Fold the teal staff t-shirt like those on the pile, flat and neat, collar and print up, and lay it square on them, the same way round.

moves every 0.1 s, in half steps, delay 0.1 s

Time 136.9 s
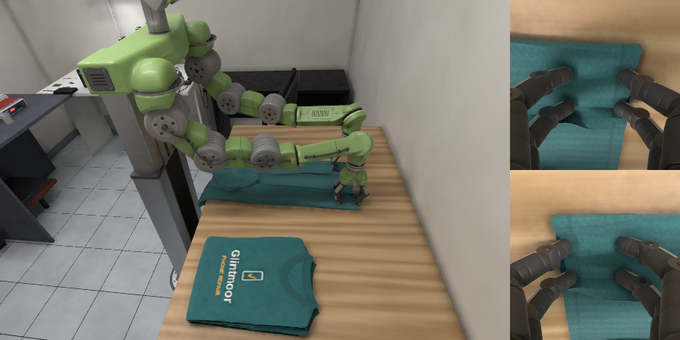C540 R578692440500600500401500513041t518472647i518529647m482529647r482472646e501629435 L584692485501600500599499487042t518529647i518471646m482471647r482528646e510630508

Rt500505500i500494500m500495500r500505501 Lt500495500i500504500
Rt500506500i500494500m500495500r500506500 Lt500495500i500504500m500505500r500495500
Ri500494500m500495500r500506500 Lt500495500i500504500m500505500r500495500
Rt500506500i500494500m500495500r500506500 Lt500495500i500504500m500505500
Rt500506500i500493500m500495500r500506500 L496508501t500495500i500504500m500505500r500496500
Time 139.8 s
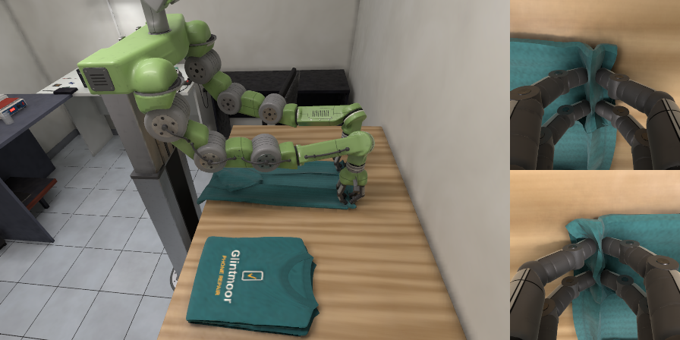C540 R578692440500600500401500513001t518495646i518512647m482511646r482494646e501629435 L584692485500600500599500487004t518507646i518487646m482490647r482508647e510629508

R496480501 L494482501
R494474501500500498500 L493476503500500498500
R492470501498500498500 L491470503
R492468501 L492468501500500498500m500542470
R494468501500500498500 L492466501499500496500
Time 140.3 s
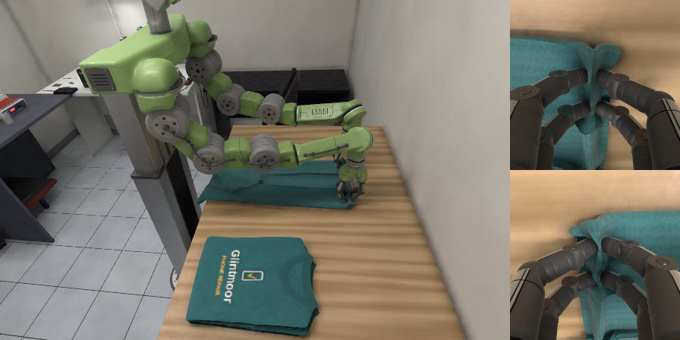C540 R577686440502600500401502513001t518495646i518512647m482511646r482494646e499629435 L583686485501600500599499487004t518507646i518487646m482490646r482508647e508629508

R494468499500500498500 L492468501
R494464501499500496500 L490466500500500498500
R492462501499500494500 L490462502501500496500
R488460502499500492500 L486460502499500492500
R484460502499500492500 L484458502498500490500
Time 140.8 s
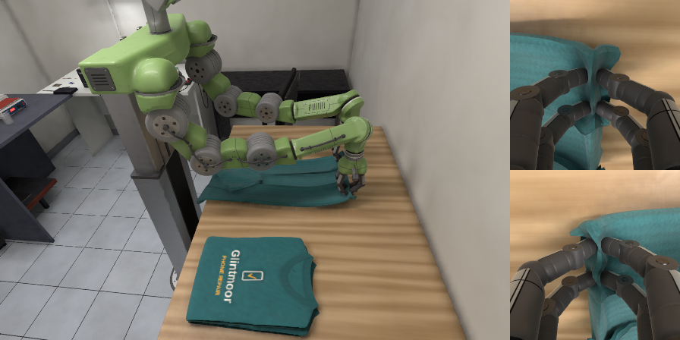C540 R576677440506600499401506513001t518495646i518512647m482511646r482493646e495628435 L582677485505600499599495487004t518507646i518487646m482490646r482508647e505629509

R481458503500500490500 L481458503498500490500
R481458503498500490500 L481458503500500490500i500541473
R479456503498500490500i500456469 L479458503500500490500
R477456503498500490500 L479456503500500488500
R475456502498500488500 L477456503498500486500
